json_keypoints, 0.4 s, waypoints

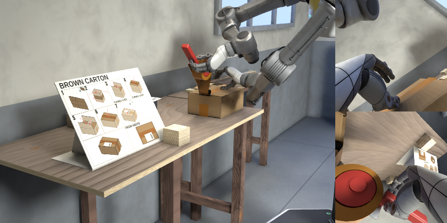R 599 -110 267, 83 -56 0, 38 56 -73, 16, tips 16 35 134, 25 67 136, 7 67 135, -12 68 130. L 457 -326 139, 58 -58 -57, -41 40 -82, 42, tips 14 -24 134, 25 -82 135, 7 -82 135, -12 -83 131. Base. Camera 735 1703 485, -1 -97 -24, -100 1 0
{"right": {"points": [500.0, -42.4, 266.7, 592.1, -120.2, 279.7, 606.0, -99.9, 253.4], "thumb": [16.0, 34.6, 133.6], "index": [24.9, 67.1, 135.7], "middle": [6.9, 66.8, 135.2], "ring": [-11.7, 68.3, 130.0]}, "left": {"points": [387.7, -256.2, 207.6, 444.7, -313.1, 113.3, 470.1, -338.0, 164.2], "thumb": [14.1, -23.6, 134.0], "index": [24.6, -81.8, 135.1], "middle": [6.9, -82.0, 135.5], "ring": [-11.5, -82.5, 131.3]}, "base": [0.0, 0.0, 0.000]}

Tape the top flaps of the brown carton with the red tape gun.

{"right": {"points": [497.8, -42.2, 269.2, 593.5, -114.9, 277.5, 600.6, -104.4, 260.4], "thumb": [16.9, 60.9, 123.8], "index": [23.9, 55.1, 131.8], "middle": [6.1, 50.7, 128.0], "ring": [-11.6, 65.0, 129.1]}, "left": {"points": [388.2, -255.7, 201.3, 440.3, -307.3, 96.6, 476.1, -342.5, 168.7], "thumb": [10.1, 2.6, 133.1], "index": [24.5, -81.9, 135.5], "middle": [6.9, -81.7, 135.4]}}
